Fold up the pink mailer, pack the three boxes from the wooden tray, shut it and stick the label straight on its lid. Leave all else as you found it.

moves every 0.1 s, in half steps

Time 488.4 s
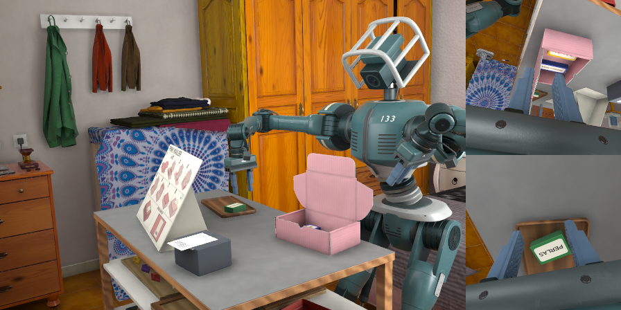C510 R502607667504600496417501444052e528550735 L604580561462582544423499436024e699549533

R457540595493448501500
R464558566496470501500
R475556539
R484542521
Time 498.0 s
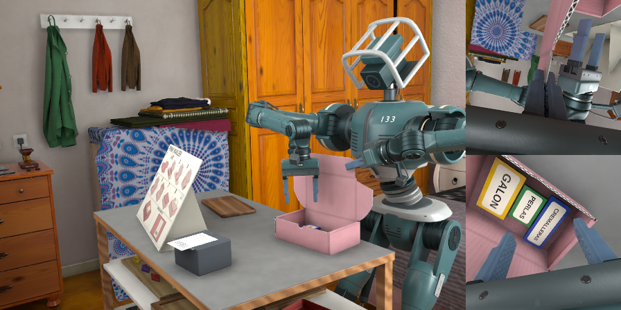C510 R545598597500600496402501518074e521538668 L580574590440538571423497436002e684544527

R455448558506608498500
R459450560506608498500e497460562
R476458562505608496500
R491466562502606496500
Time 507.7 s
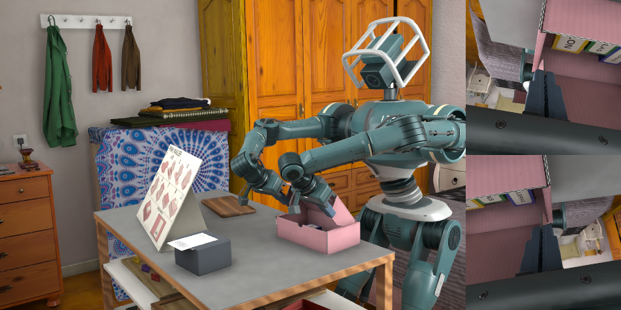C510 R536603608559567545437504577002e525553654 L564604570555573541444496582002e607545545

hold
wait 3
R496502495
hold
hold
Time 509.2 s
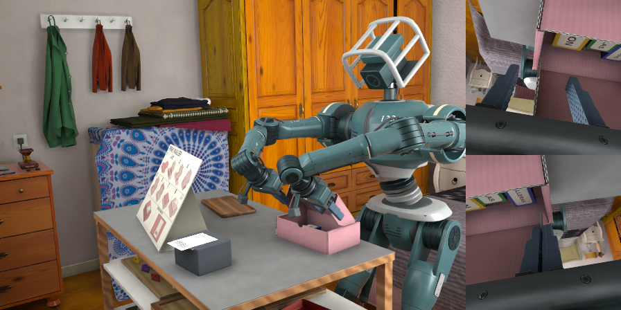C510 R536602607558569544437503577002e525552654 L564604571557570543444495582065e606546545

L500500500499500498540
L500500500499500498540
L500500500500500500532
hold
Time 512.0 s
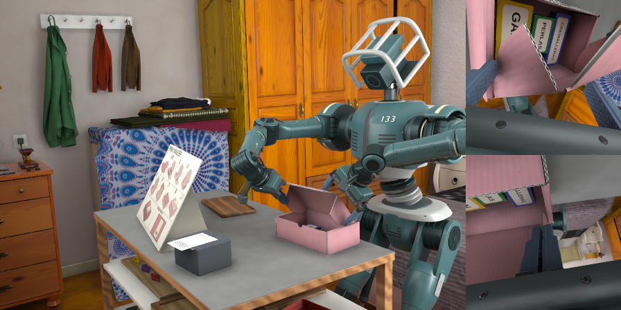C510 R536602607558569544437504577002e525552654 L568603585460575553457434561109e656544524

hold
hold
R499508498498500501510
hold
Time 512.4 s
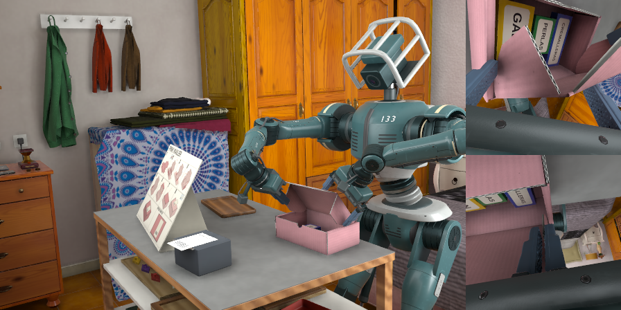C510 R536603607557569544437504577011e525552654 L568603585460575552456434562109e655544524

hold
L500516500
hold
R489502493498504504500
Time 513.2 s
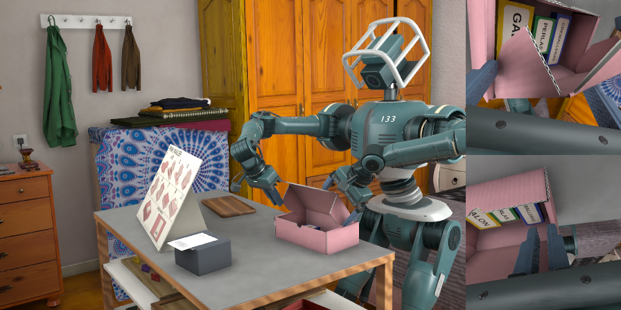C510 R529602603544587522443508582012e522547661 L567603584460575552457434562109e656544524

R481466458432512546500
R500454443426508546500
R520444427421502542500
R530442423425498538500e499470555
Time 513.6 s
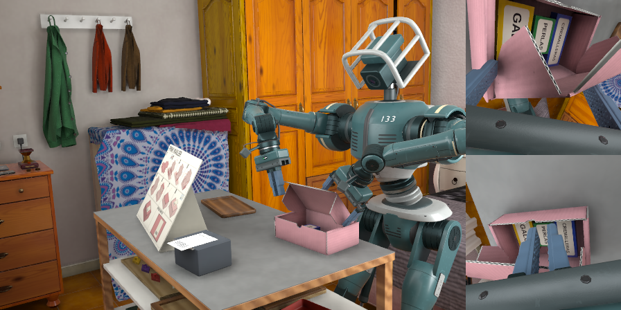C510 R531591590512594467439533572012e518537681 L567603584460575552457434562109e656544524

R528446430433498532500e502474540
R527468457454498523500
R528492490475498513500
R518514503489498506500 L500514500
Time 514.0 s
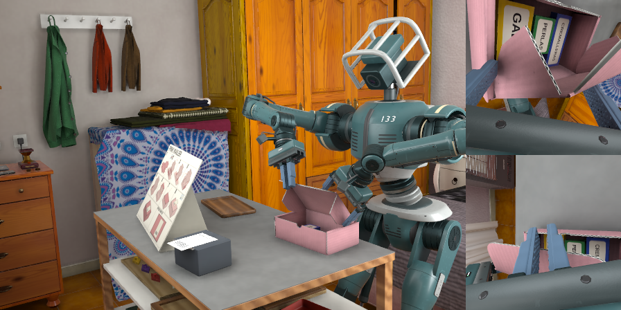C510 R537585583499580441432543559012e518533687 L567603584460575552457434562109e656544524

R505526503 L497514500503498500500
R504538502503500497500 L497514500502496499500
R507548505508500491500 L496516501499496496500
R514554507511500485500 L493518501494498492500
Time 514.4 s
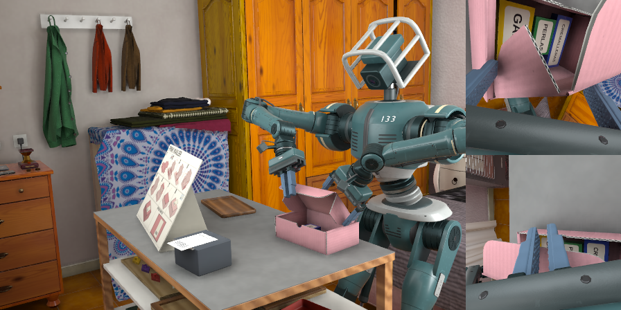C510 R536593584501582442433543561012e517536687 L567603585461576551456435563109e655544524

R519554508513500481500 L493522501491496489500
R523552509516498476500 L491526502484496484500
R523548509520498473500 L490532503476496481500e437458518
R520544509518498475500 L491534502472496479500e429452525
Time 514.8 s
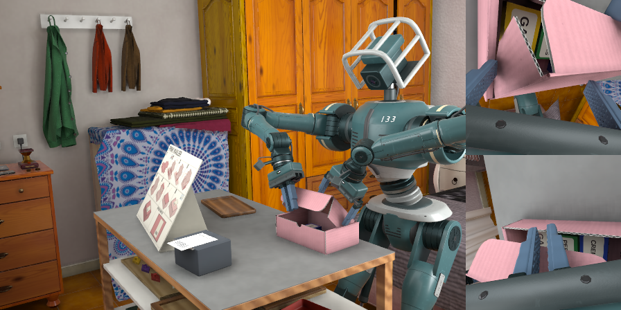C510 R539604586514587453441545566011e516542685 L566605587468585541451448570110e648538526

R522534508515498477500 L492536499474496478500
R519522508513498479500 L493534498475496479500
R516514507512498480500 L496532495476494481500
R506508508513498481500 L499528498479496481500
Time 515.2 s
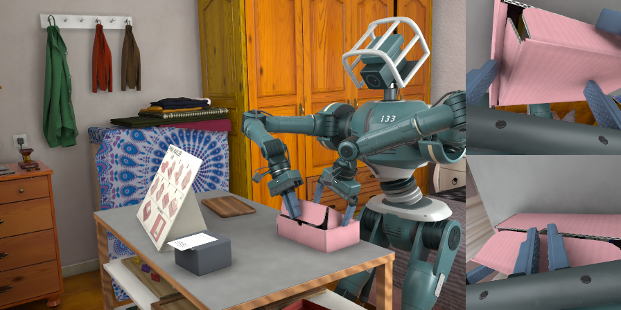C510 R541609587526588461447547570012e516547682 L565608587478594527445465576109e637531530

R497506503515498480500 L499526498479498481500
R488506495515500480500 L499524498479498484500
R484506490515500480500 L500522497483498488500
R490502490510500487500 L500518497491498492500
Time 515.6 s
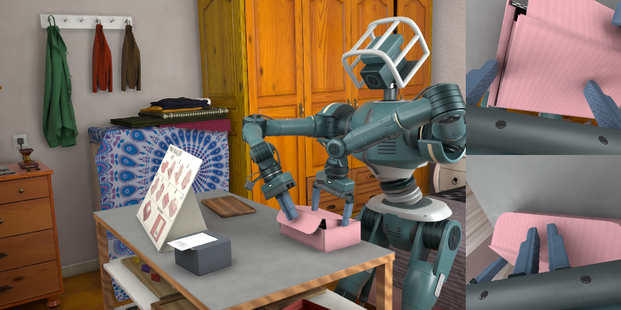C510 R539610586539587470453546575012e516551678 L565611587488598514442481579109e627526536

R495500494503500495500
L502512499
hold
hold
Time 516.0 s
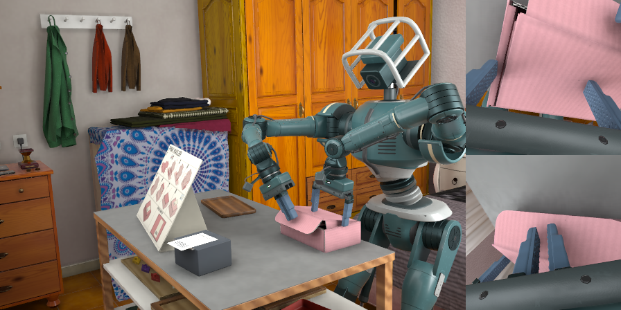C510 R539610586540587471454546575012e516551676 L565611587489598513441483579109e625526537

R493498495 L502506499
R481496490 L503498500
R464488488500506500500 L506494508501510502500
R451480491500512500500 L511494520503522503500
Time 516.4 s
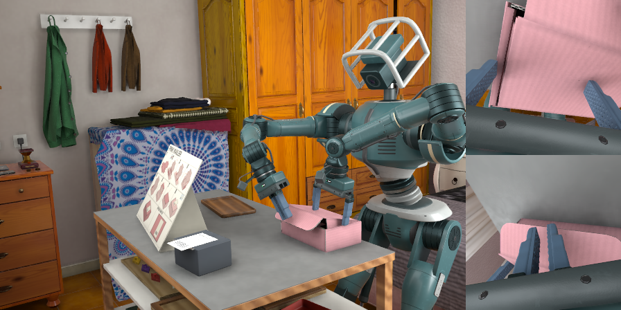C510 R533608584539587470456547577012e517551675 L566610589488598515446481582110e626526537

R453478497500514500500 L508500519507520505500
R466482502500514500500 L504508507509510505500
R481490502500510500500 L502506499512502508500
L500500497516500510500
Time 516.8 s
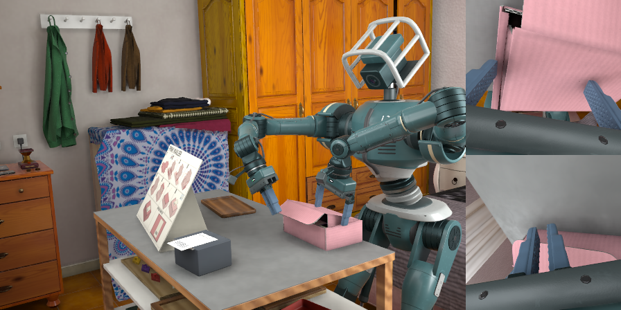C510 R527604584536587466463547580012e516550677 L567610590484596523453472584110e629529534

L502498496523500512500
L503498495527500514500
L503498495528500515500
L503500495528500515500
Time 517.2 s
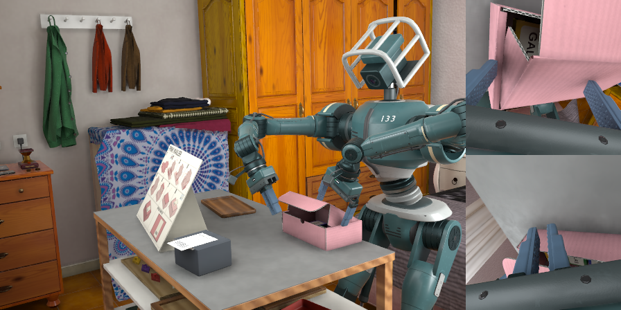C510 R527604584536587466463547580012e516550677 L567607589475588540457453577110e640535528

L502504496522500511500
hold
L500512500
hold
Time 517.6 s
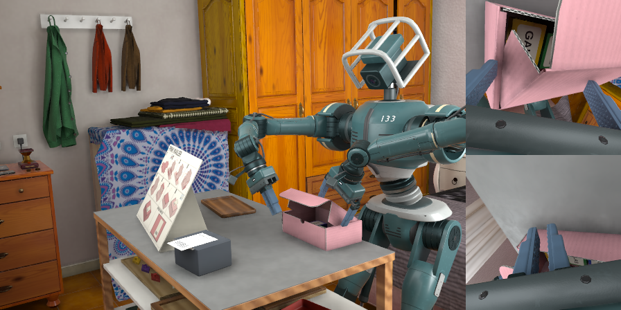C510 R527604584536587466463547580012e516550677 L567606589472585545459447574110e645539526

L500512500503498500491
R489494493498500501500 L500504503497500497500
R477486488497500505500 L499492506489502493500
R484476493488500523500 L494486502488500495500e477468513
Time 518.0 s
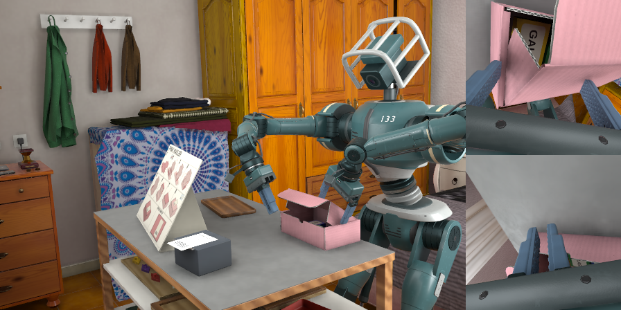C510 R524602583533588464461547579012e517549676 L567605589475588541458452577101e643537527

R504468505474500547500e498446554 L490492498
R516468510471500550500 L485498491
R518476509478500536500 L480498485500498500500
R509490505488500517500 L480500485
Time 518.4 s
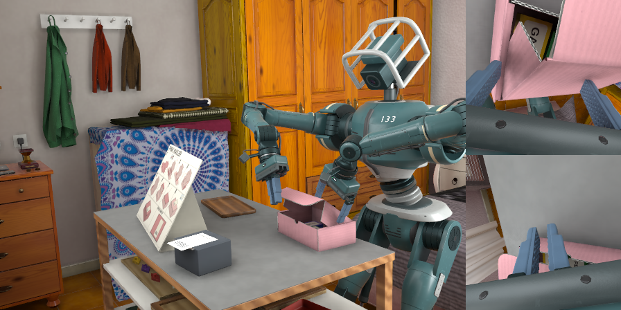C510 R527596584505586448446546571012e517539686 L564604587475589539456454577101e640535528

R504498502497500505500 L484500490500498500500
R500500500 L491502495
hold
hold
hold
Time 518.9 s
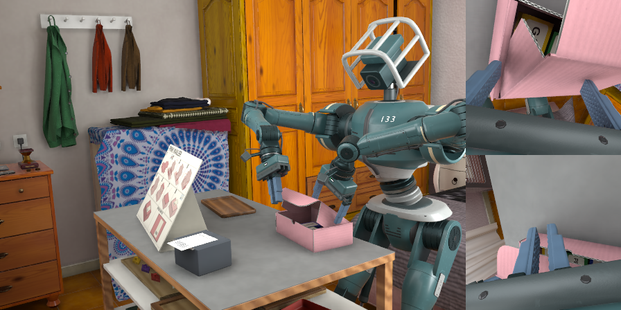C510 R527596585505585448446546570012e517538687 L562604586475588539456453577101e639536528

hold
L500500500
R501502502 L499500498
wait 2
R502498512500506500500 L495504504513508503494
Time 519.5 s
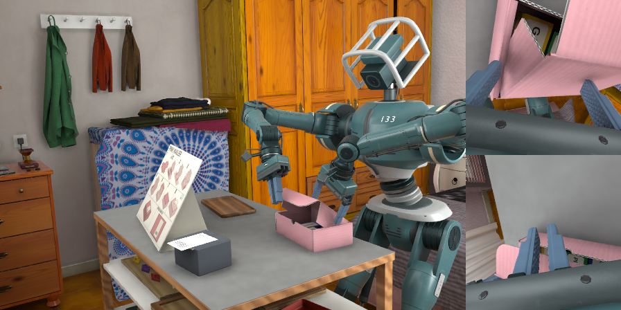C510 R527596585504585448446546571012e517539687 L562604586475588540457452577100e639536528

R505498522500512500500 L492506506522514505500
R506498526500514500500 L497514503517510504500
R505498525500512500500 L498518501509504505500
R503498516500508500500 L500520500
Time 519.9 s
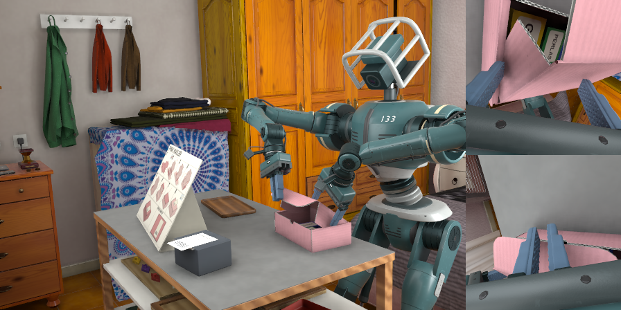C510 R528595591499585448453546575012e517537692 L561606587474582551464443573094e641543526

R499502506 L500526500
L500528500
hold
hold
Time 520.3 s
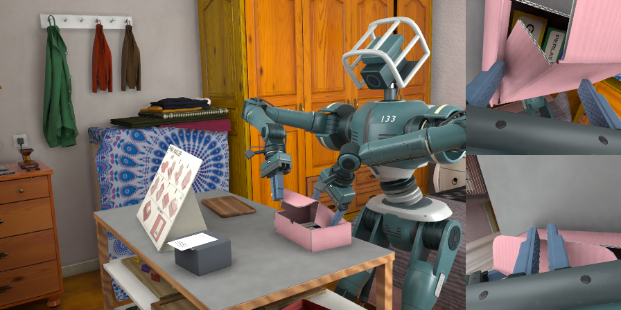C510 R528596591499585448454546576012e517536693 L561606587475582551463443574093e641543526

hold
hold
hold
R496502495
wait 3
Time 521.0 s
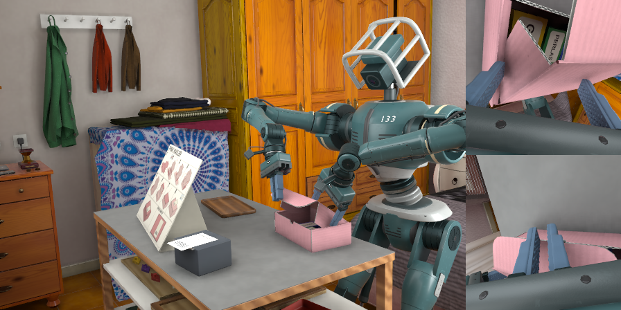C510 R528596591499585448454546576012e517537692 L561606587475583551463444574093e641543526

R504512492500500497500
R509522485502502496500
R512530493505502488500
R516534500509500482500
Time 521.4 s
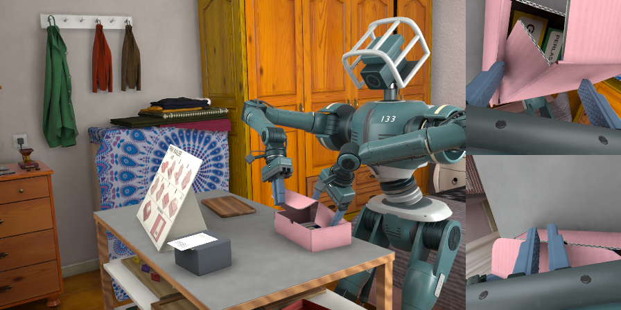C510 R530600589502586449456546577012e516538690 L561606587475583550463444574094e641543526

R521534506508498481500
R526530507506500482500
R529524510506500485500 L500526500503500500500
R527518511505500488500 L500526500502500499500
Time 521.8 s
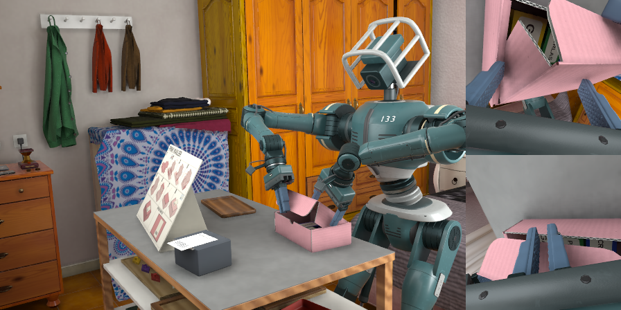C510 R534606592513588454462547579012e516543689 L561606587475583551463444574094e641543526

R525514511504500489500 L497528500499498496500
R520512509504498492500 L497528500496494495500
R515508506502498493500 L497530500495494494500
R511502504
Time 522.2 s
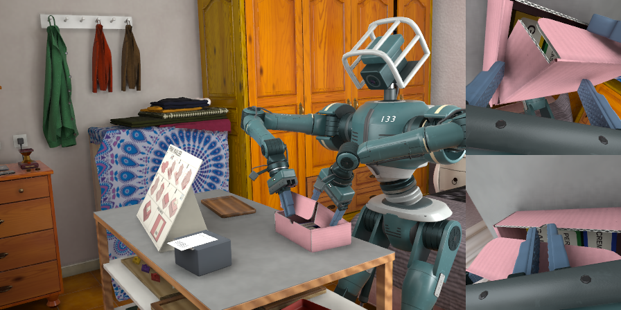C510 R538609594517588456464547580011e515545690 L560606587476584549462446575093e639542527

hold
R506498501 L499528498
L499528498499494496500
hold
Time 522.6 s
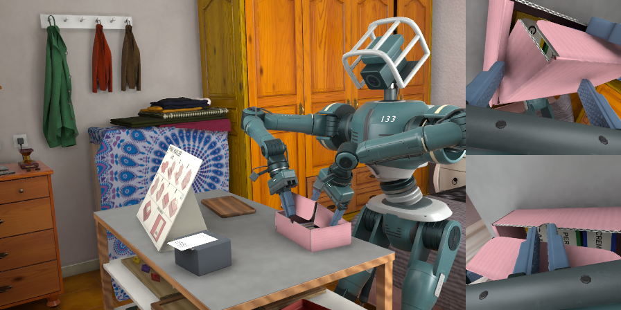C510 R538610594518588456464547580011e515545690 L560606587476584548462446575093e639542527

R504496499
L499528498499494496500
R504494499502504493500e502490499 L494532499492490491500
R506494501504506489500 L493536501484486484500
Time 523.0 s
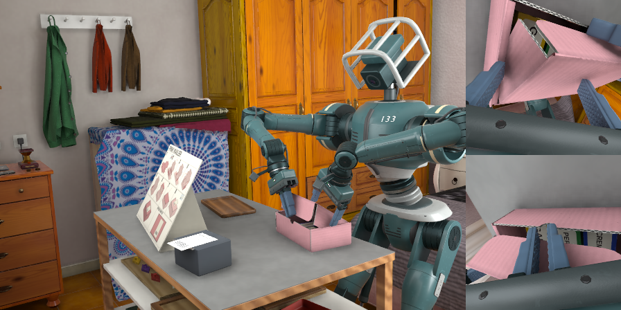C510 R538610594519588457465547581012e515544690 L560607587477586546460449576093e637540528

R503498500505504488500 L490538500480484483500
R499502498507502486500 L492538499480484483500e449470529
R491502495507500484500 L494536499480486485500
R486500493506500482500 L496534501481490487500
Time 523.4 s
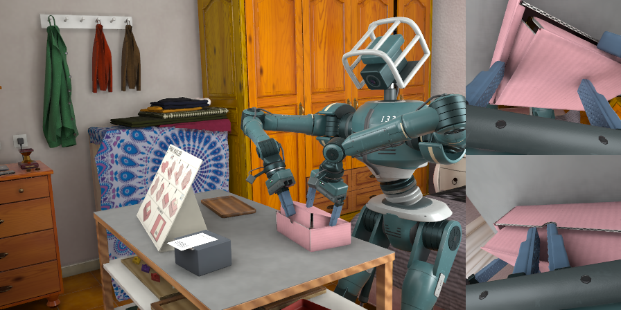C510 R538609594527588460471547583012e515546689 L558609588484594529448467579094e628532534

R492500496504500489500 L497530500491494492500
R495500497502500496500
hold
hold
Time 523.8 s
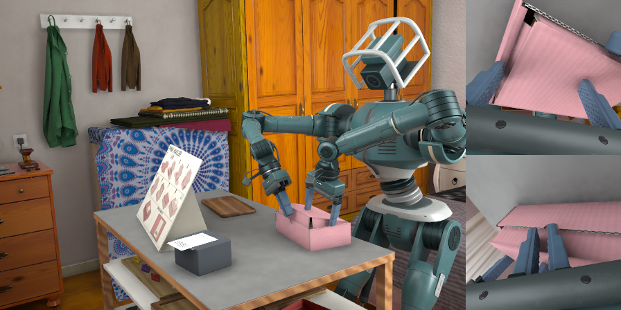C510 R537609593532587462473547584012e515548688 L558610588487596523445473579094e624530536

R484496500500502500500 L499524498484502493500
R471486506500504500500 L493524498466506484500
R462464526 L494522499466504484500
R463444549498496504500 L497516500470502489500
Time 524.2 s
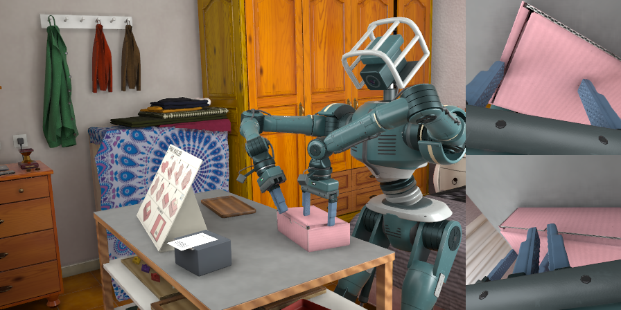C510 R531605596531587461475547585012e515546691 L557613588497600505446494584094e615526545

R471444563497474515500 L502512499475500492500
R479458569495454525500 L500508500482500494500
R485474564493444529500 L502508499489500496500
R490482557493442529500 L502508499495500497500
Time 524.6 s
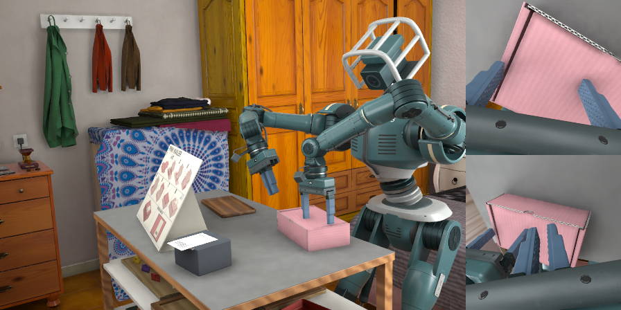C510 R527595610527590466444544571012e516543704 L557613588500600492446507584094e609523551

R492486553493442529500 L503496495
R492486550493446529500 L505478491
R496488539495458522500 L507448484500502500500
R499492524497474513500e506492516 L511428475505508506500
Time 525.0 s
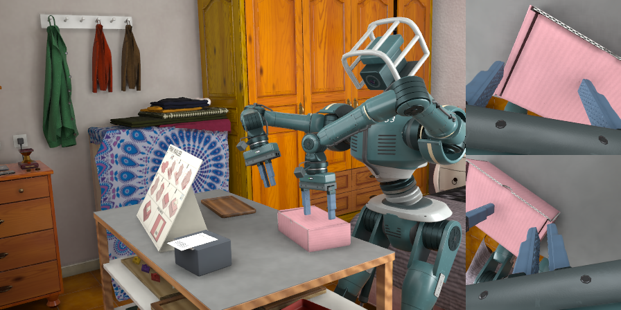C510 R525592621520593471414531541012e518543712 L558607586501600491447508584095e612521550

R499498511499488506500 L518436456517526514500
L524452441528544524500
L527464436534548529500
L526470440533546527500
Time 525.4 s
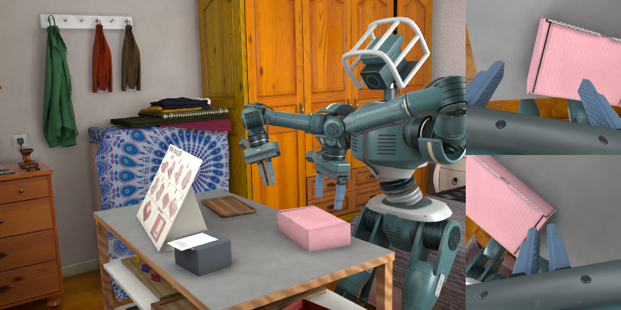C510 R525591622519594472411529536012e518542713 L563595574485598511472485595095e636524534

L520478455522536521500
L513488471513524513500
L505494488508512506500
hold
